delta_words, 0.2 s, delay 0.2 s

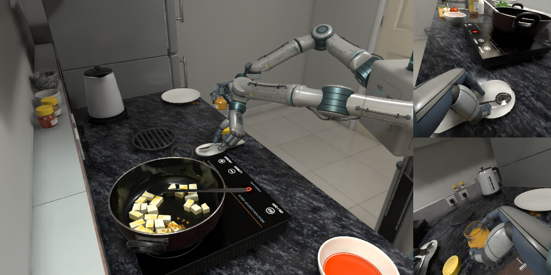R 47 505 1179, -26 49 -83, -96 -2 29, 47, tips 16 14 122, 24 76 123, 6 77 123, -8 29 64, -17 31 56. L 27 563 915, -64 76 -7, -38 -25 89, 8, tips 15 -29 122, 15 -66 123, 7 -36 87, -9 -32 78, -18 -32 70. Camera 592, -1 50 86, 100 3 0

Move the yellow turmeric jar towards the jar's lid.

R right 0 close 15t502534489i498481497m500481494r499500499l501500500 L right 1 up 9 cw 1 open 6t500504500i500496500m500500500r499500499l500499500
